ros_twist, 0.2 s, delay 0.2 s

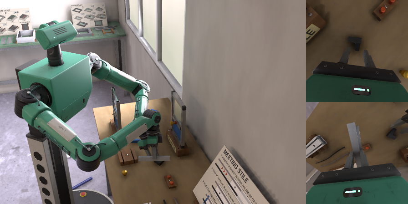R 607 -2 180, 13 -13 -98, -32 93 -17, 19. L 531 148 37, 45 -11 -89, -25 -97 -1, 42. Base. Camera 1169 -1200 1253, -37 78 -50, 91 42 -1

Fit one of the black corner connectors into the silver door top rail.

right_twist: {linear: {x: 0.000, y: 0.000, z: 0.000}, angular: {x: 0.00, y: 0.00, z: 0.00}}
right_gripper: {position: 0.000}
left_twist: {linear: {x: 0.014, y: -0.003, z: -0.030}, angular: {x: 0.00, y: 0.00, z: 0.00}}
left_gripper: {position: 0.042}
cmd_vel: {linear: {x: 0.000, y: 0.000}, angular: {z: 0.00}}
